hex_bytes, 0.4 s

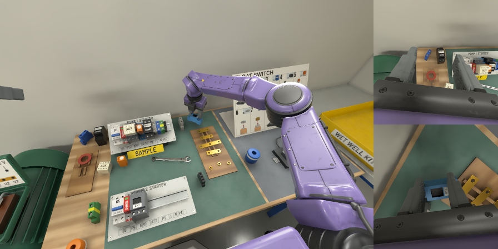R 49 515 570, 10 98 19, 88 0 -47, 39. L -462 217 311, -6 64 77, 100 0 7, 64. Base. Camera 588, 0 72 69, 100 0 0

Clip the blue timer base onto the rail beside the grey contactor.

385A0667E7998139F1B09800800800800800800527800800800
